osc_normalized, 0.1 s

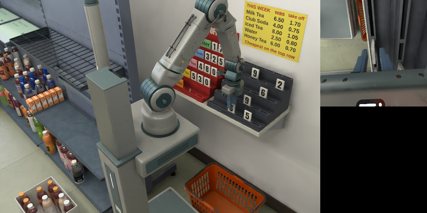R 467 -36 70, 0 -1 -100, 100 8 0, 25. Base. Camera -551 -884 1016, 46 67 -58, 79 -61 -7

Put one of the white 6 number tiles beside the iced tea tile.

[0.000, 0.000, -0.003, 0.000, 0.000, 0.000, 1.00, 0.000, 0.000, 0.000]
